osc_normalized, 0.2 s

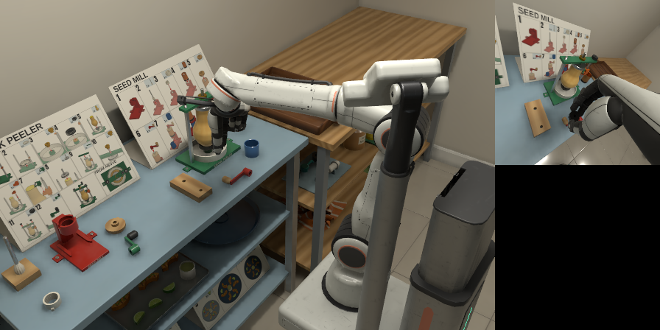R 530 9 183, 10 7 -99, 61 -79 0, 20, tips 21 47 177, 34 89 178, 9 87 178, -15 61 80, -31 59 72. Base. Camera -325 853 985, 53 -60 -59, -77 -64 -4

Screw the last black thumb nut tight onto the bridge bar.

[-0.012, -0.028, 0.110, -0.005, -0.004, 0.225, 0.93, 0.000, 0.000, 0.000, 0.000, 0.000, 0.000, 0.000, 0.000, 0.000, 0.000, 0.000, 0.000, 0.000, 0.000, 0.000, 0.000, 0.000, 0.000]
